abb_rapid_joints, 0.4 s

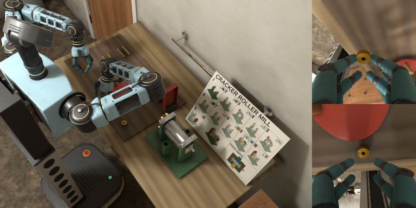R joints 99 25 -113 119 -71 64 11, 273 -22 879, -33 9 -94, -28 -96 0, 36, tips 19 -26 131, 19 26 131, -19 26 131, -19 -26 131. L joints 98 66 -103 133 -74 74 26, 311 151 932, -21 -27 -94, 79 -61 0, 22, tips 19 18 131, 19 -20 131, -19 -11 129, -19 12 129. Torso joints 675. Base. Camera -172 -849 2119, 40 40 -82, 70 -71 -1
T_ROB_R: MoveAbsJ [99.2,25.3,-112.7,119.3,-71.1,64.5,11.1], vmax, fine, tool0;
T_ROB_R: g_MoveTo 35.6;
T_ROB_R: Set_thumb [18.6,-25.9,131.0];
T_ROB_R: Set_index [18.6,25.9,131.2];
T_ROB_R: Set_middle [-18.6,26.4,131.2];
T_ROB_R: Set_ring [-18.6,-26.0,131.2];
T_ROB_L: MoveAbsJ [97.5,65.9,-102.7,132.7,-74.0,74.5,25.7], vmax, fine, tool0;
T_ROB_L: g_MoveTo 21.8;
T_ROB_L: Set_thumb [18.6,18.3,130.8];
T_ROB_L: Set_index [18.6,-19.7,131.0];
T_ROB_L: Set_middle [-18.6,-11.3,129.2];
T_ROB_L: Set_ring [-18.6,11.8,129.2];
Set_torso [675.2];
Set_base [0.0,0.0,0.0];

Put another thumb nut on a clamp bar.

T_ROB_R: MoveAbsJ [97.1,22.1,-112.0,116.0,-71.1,69.5,-3.6], vmax, fine, tool0;
T_ROB_R: g_MoveTo 35.8;
T_ROB_R: Set_thumb [18.5,-25.9,131.5];
T_ROB_R: Set_index [18.6,26.1,131.3];
T_ROB_R: Set_middle [-18.6,26.5,131.6];
T_ROB_R: Set_ring [-18.6,-26.3,131.2];
T_ROB_L: g_MoveTo 6.8;
T_ROB_L: Set_thumb [18.7,14.6,129.7];
T_ROB_L: Set_index [21.6,-12.7,129.0];
T_ROB_L: Set_middle [-18.6,-12.1,129.5];
T_ROB_L: Set_ring [-18.6,12.2,129.4];
Set_base [-0.1,-0.1,0.0];
